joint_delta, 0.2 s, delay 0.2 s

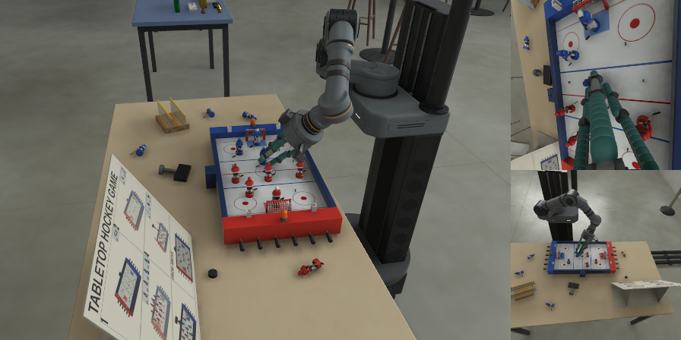R joints 32 -103 51 86 -63 81 130, 472 189 66, 47 -46 -75, -81 -56 -17, 31. Torso joints 706. Base. Camera 723 1248 739, -16 -82 -55, -98 19 1

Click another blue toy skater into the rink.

R502500512497503489508491 B500500500
